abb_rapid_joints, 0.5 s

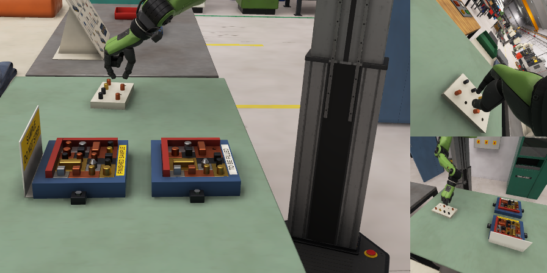R joints 5 40 71 -72 59, 399 -581 84, -23 -12 -97, 40 -91 2, 7, tips 15 31 124, 15 63 126, 6 44 74, -10 41 66. Torso joints 933. Base. Camera 1782 125 558, -88 -28 -39, -32 95 4
MoveAbsJ [5.3,40.3,71.0,-71.6,59.1], vmax, fine, tool0;
g_MoveTo 7.2;
Set_thumb [14.8,31.1,124.0];
Set_index [15.2,62.8,125.5];
Set_middle [6.4,43.8,74.3];
Set_ring [-9.8,40.5,65.5];
Set_torso [933.4];
Set_base [0.0,0.0,0.0];

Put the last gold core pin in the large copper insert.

MoveAbsJ [5.5,40.3,71.1,-71.9,58.9], vmax, fine, tool0;
Set_thumb [14.8,31.7,124.0];
Set_index [14.9,62.6,125.4];
Set_middle [6.3,43.9,74.3];
Set_ring [-9.8,40.4,65.4];
Set_base [-8.9,0.2,-2.3];
